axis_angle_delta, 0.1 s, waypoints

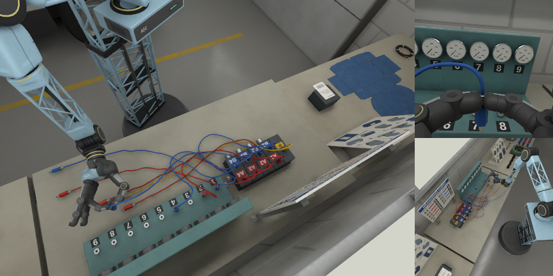R 507 -666 172, 85 -53 -9, -53 -85 3, 0, tips 0 -14 158, 30 104 173, 0 9 161, -30 98 175. Base. Camera 796 -588 907, -19 40 -89, 84 54 6

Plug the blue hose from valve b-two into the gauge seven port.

position: 4.1 -1.6 -0.9; rotation: -0.04 -0.76 -0.65 2.2; thumb: 0.0 2.0 -1.4; index: 0.0 0.5 -0.3; middle: 0.0 -3.3 -2.8; ring: 0.0 -0.2 0.1
base: 0.0 0.0 0.0
